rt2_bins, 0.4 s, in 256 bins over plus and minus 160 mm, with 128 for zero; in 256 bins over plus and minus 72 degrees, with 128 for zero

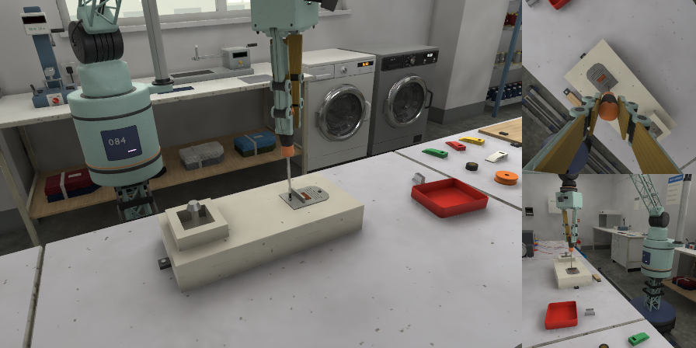R 880 289 249, 0 0 -100, 64 -77 0, 31. Camera 1455 -29 461, -82 36 -45, 43 90 -5

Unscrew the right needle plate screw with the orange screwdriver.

0 129 127 128 128 128 191 253
